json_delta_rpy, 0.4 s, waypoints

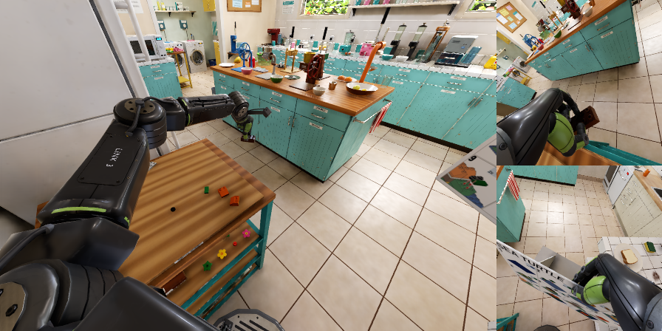R 478 -503 1289, 7 41 -91, 54 -78 -32, 0, tips 15 39 125, 23 52 126, 4 53 126, -13 52 122, -27 51 109. L 701 295 954, 2 1 -100, -98 -20 -3, 9, tips 18 -30 106, 18 -63 109, 6 -45 63, -10 -42 56, -22 -41 51. Base. Head 24 41. Camera 101 31 1360, 69 30 -66, 40 -92 0

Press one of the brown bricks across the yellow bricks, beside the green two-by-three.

{"right": {"position": {"x": -0.3, "y": -0.2, "z": 0.6}, "rotation": {"roll": 0.0, "pitch": -0.1, "yaw": 0.0}, "thumb": {"thumb_x": 0.2, "thumb_y": 18.8, "thumb_z": -7.3}, "index": {"index_x": -3.1, "index_y": -11.9, "index_z": -5.5}, "middle": {"middle_x": -0.6, "middle_y": -1.7, "middle_z": -0.7}, "ring": {"ring_x": 0.6, "ring_y": -2.9, "ring_z": -1.2}, "little": {"little_x": 0.0, "little_y": -0.2, "little_z": -0.1}}, "left": {"position": {"x": -0.1, "y": -0.1, "z": 0.2}, "grip": 0.00, "thumb": {"thumb_x": -0.2, "thumb_y": -3.6, "thumb_z": -2.1}, "index": {"index_x": 1.0, "index_y": 7.0, "index_z": -4.0}, "middle": {"middle_x": 0.0, "middle_y": 0.7, "middle_z": -0.2}, "ring": {"ring_x": -0.1, "ring_y": -0.2, "ring_z": -0.3}, "little": {"little_x": 0.4, "little_y": 0.0, "little_z": 0.0}}, "base": {"forward": -4.3, "left": 3.7, "turn_left": 10.9}}
